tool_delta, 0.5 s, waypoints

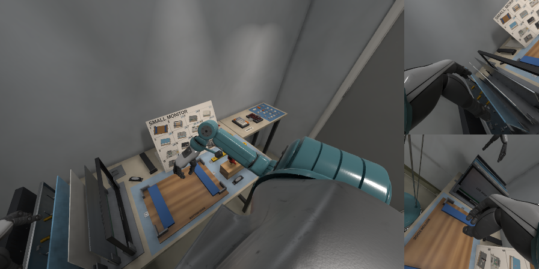R -65 514 351, 0 100 0, -91 0 -41, 16, tips 15 31 124, 21 62 126, 4 62 125. L -423 423 91, -7 98 16, 41 17 -90, 96, tips 15 12 123, 21 -106 124, 4 -106 125. Base. Head -49 40. Camera 734, 0 64 76, 100 0 0

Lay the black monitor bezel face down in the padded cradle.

R501500500500500500501t500499500i500500500m500500500 L500501499500500499500 B579520458
